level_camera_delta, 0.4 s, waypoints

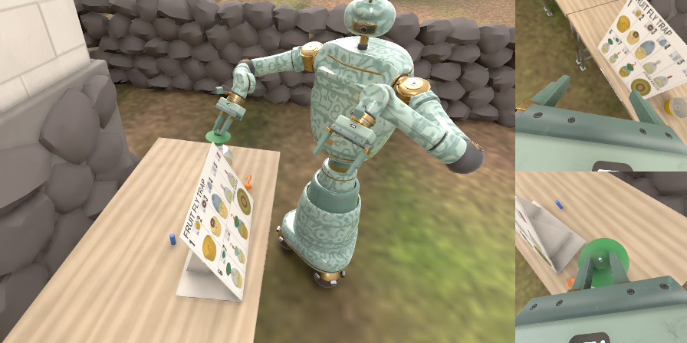R -123 614 1041, -45 76 -47, -72 0 69, 30. L 238 492 692, -52 74 -43, -64 -1 77, 110. Base. Camera 1631, 3 62 79, 100 -5 0

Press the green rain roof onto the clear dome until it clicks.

R501503498500501500496 L500500500 B500500500
